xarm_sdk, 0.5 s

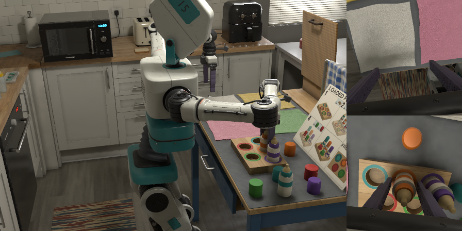R 431 -154 926, 0 0 -100, 1 -100 0, 64. L 310 349 1020, 0 0 -100, 0 -100 0, 128. Base. Camera -201 -1597 1776, 14 90 -42, 98 -17 -3
right.set_servo_cartesian([431.3, -154.5, 926.4, -180.0, 0.0, 0.4])
right.set_gripper_position(423)
left.set_servo_cartesian([309.8, 349.1, 1019.7, 180.0, 0.0, 0.0])
left.set_gripper_position(850)
base.move(0.0, 0.0, 0.0)

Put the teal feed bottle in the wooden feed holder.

right.set_servo_cartesian([410.1, -154.2, 930.1, -179.9, 0.0, 0.4])
right.set_gripper_position(425)
left.set_servo_cartesian([309.8, 349.1, 1019.9, 180.0, 0.0, 0.0])
base.move(-0.1, 0.0, 0.0)
